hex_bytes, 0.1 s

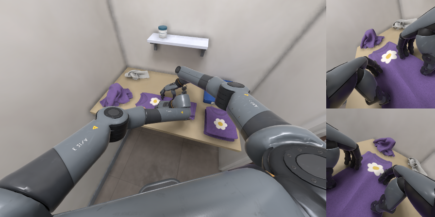R 35 609 571, -9 98 -18, -96 -4 27, 60, tips 17 9 123, 27 85 125, 6 85 124, -16 85 121. L 10 611 460, 2 98 18, 96 3 -28, 60, tips 17 -9 123, 27 -85 125, 6 -85 125, -16 -85 121. Base. Head -12 52. Camera 632, 0 79 62, 100 0 0

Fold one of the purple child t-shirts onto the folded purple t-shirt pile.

7FE7FC8178008008006068008008008008008008008008008008008008027FF80B80080080060A800800800800800800800800800800800800800800800800800
